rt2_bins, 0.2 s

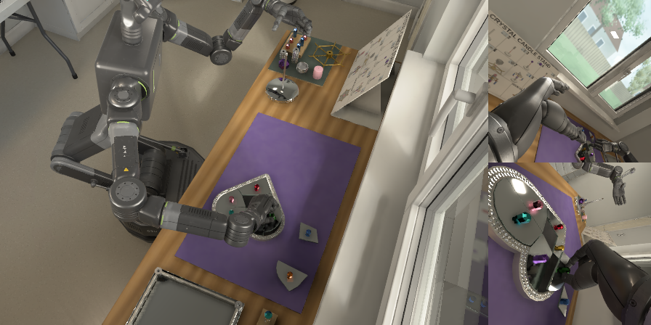R 534 -465 64, 57 13 -81, -2 99 14, 3, tips 15 34 124, 16 59 126, 6 45 63, -10 43 56, -22 42 51. L 582 121 331, 0 -100 -5, -100 0 -5, 96, tips 15 12 123, 21 -106 124, 4 -106 125, -13 -107 122, -28 -104 102. Base. Camera 468 -1047 1193, -2 57 -82, 100 5 1

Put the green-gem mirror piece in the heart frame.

0 128 128 123 128 128 128 255 128 128 128 128 128 128 128 128 128 128 128 128 128 128 128 128 128 128 128 128 128 0 128 128 128 128 128 128 128 128 128 128 128 128 128 128 128 128 128 128
